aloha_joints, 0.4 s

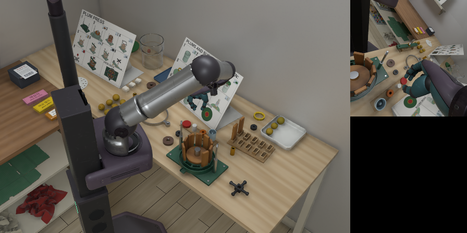R joints 19 55 46 90 -8 65 -115, 462 158 193, 5 -4 -100, -75 66 -6, 18, tips 15 30 125, 23 63 125, 6 63 125, -10 40 66, -22 39 59. Torso joints 746. Base. Camera -216 -1004 1391, 32 66 -68, 90 -43 1
[0.331, 0.952, 0.809, 1.571, -0.146, 1.132, -2.013, 0.19, 0.015, 0.030, 0.125, 0.023, 0.063, 0.125, 0.006, 0.063, 0.125, -0.010, 0.040, 0.066, -0.022, 0.039, 0.059, 0.746, 0.000, 0.000, 0.000]

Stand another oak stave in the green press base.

[0.386, 1.113, 0.736, 1.273, -0.115, 1.221, -2.010, 0.19, 0.015, 0.030, 0.125, 0.023, 0.063, 0.125, 0.007, 0.064, 0.125, -0.010, 0.040, 0.066, -0.021, 0.039, 0.059, 0.746, 0.000, 0.000, 0.000]
